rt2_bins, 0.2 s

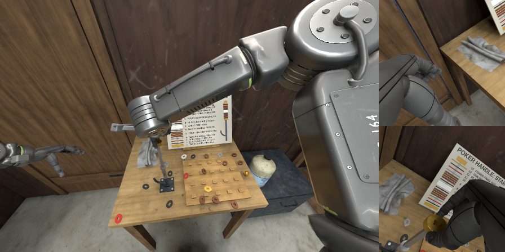R 468 29 305, 6 11 -99, 97 -23 3, 15, tips 13 17 105, 13 50 105, 5 38 53, -8 36 47, -18 35 43. L 521 370 202, -9 -33 -94, -97 26 0, 81, tips 13 10 103, 18 -89 104, 3 -90 105, -11 -90 102, -24 -88 86. Base. Camera 138 -16 622, 76 -16 -62, -21 -98 0

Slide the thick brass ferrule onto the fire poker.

0 128 128 121 128 128 128 255 128 128 128 128 128 128 128 128 128 128 128 128 128 128 128 128 128 128 128 128 128 0 128 128 128 128 128 128 128 128 128 128 128 128 128 128 128 128 128 128
